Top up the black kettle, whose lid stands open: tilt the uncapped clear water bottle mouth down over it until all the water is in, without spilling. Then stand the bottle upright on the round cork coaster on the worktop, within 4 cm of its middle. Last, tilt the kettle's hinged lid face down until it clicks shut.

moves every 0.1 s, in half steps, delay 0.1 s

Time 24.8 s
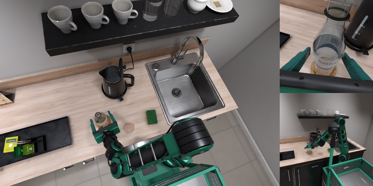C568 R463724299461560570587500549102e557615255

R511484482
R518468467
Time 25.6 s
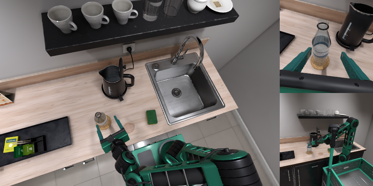C568 R476706288460560570587500550079e584612232

R568422534497492499460e611524440
R572420560497492499460
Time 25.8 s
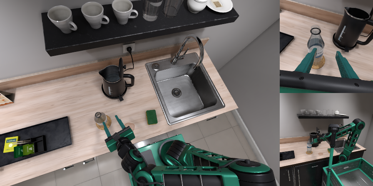C568 R483699289458560568585500552062e598614223

R567426581497492499460
R558434593500490500460
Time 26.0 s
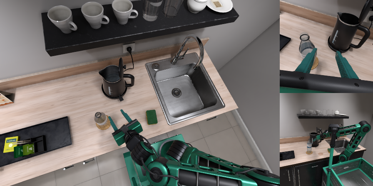C568 R490690297457561566584500555046e610617216

R548442602500490500470
R541444613500490500500
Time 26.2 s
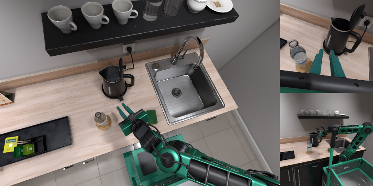C568 R495686304455562565582500557021e617620213

R529452619499490498500
R518458620499490498500
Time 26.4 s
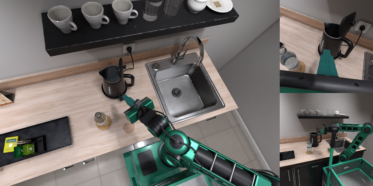C568 R500679319452562562579500561000e618620213

R507462618500490500500
R499464606500488500500
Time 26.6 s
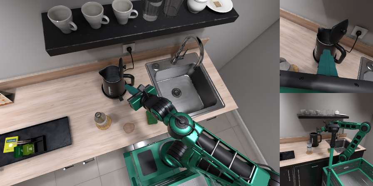C568 R501675332450563560577500564000e614618216

R488470578500490500500
R478478549500494500500
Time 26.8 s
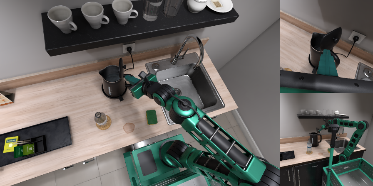C568 R501671342448564557574500567000e609616222

R466490524500496500500
R456500508
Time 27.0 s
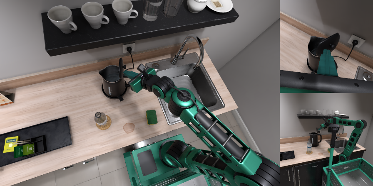C568 R498669347447564556573500569000e605614226

R447506498499498498500
R441512498497496497500
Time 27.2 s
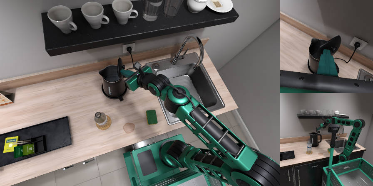C568 R494670348447564555572500569000e602613229

R441520498497496497500
R442530498497494497500
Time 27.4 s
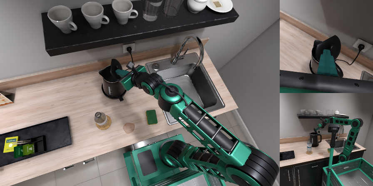C568 R489671348447565554571500570000e598612232

R451536497497494497500
R460540499497496497500
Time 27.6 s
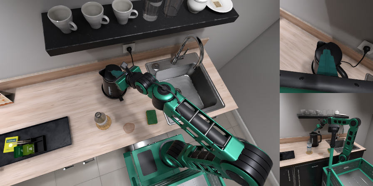C568 R481675348447567552570500572000e594612236

R470538497497496499500
R480536496497496499500
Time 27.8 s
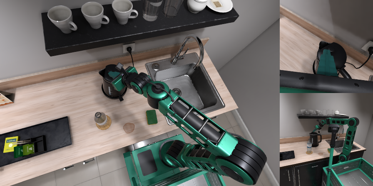C568 R477680348447568550569500573000e590611239

R489530497
R492522496499498498500
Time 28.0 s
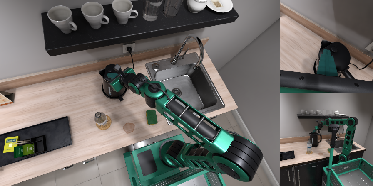C568 R476683348447569549568500574000e588611241

R497518497
R499514496
